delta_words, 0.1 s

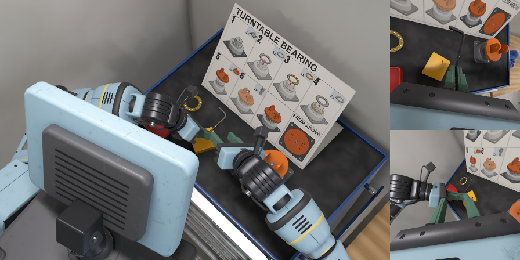R 9 1123 541, -40 50 76, 89 43 19, 40. L -38 1231 604, 57 82 4, 50 -30 -81, 4. Base. Camera 1332, -5 89 45, 100 6 0

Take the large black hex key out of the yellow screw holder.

R right 0 L left 3 up 7 away 8 tipaway 6 cw 14 tipright 2 close 4
